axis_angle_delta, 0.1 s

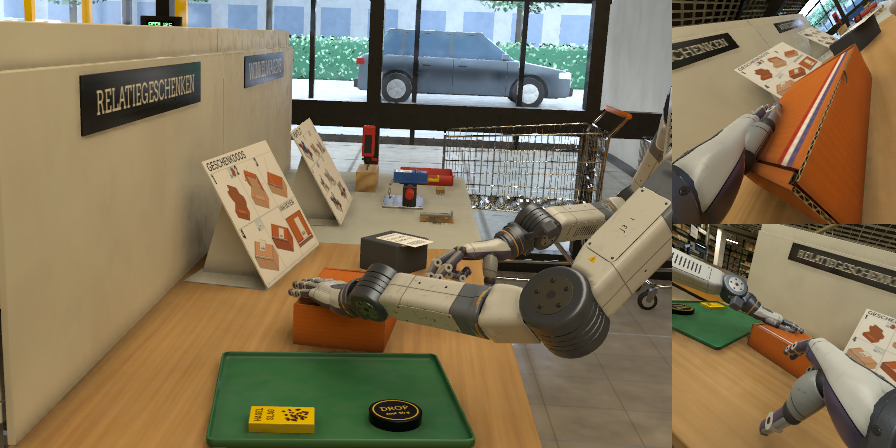R 462 -73 64, 24 48 -84, 84 34 43, 96, tips 15 -12 123, 24 106 124, 6 107 125, -10 40 66, -21 39 60. L 673 68 17, 32 -34 -88, -61 64 -47, 28, tips 50 -105 74, 27 -144 96, 4 -153 102, -18 -145 97, -39 -120 88. Base. Camera 281 1493 538, 26 -94 -22, -96 -27 3

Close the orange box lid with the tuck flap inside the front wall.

right position: 0.1 0.0 0.0; thumb: 0.0 0.0 0.0; index: 0.0 0.0 0.0; middle: 0.0 0.0 0.0; ring: 0.0 0.0 0.0; little: 0.0 0.1 0.0
left position: 0.0 0.1 -0.3; rotation: 0.64 -0.77 0.05 0.1; thumb: -0.1 0.0 0.0; index: 0.0 0.1 0.1; middle: 0.0 0.0 0.0; little: -0.1 -0.2 -0.3
base: 0.0 0.0 0.0
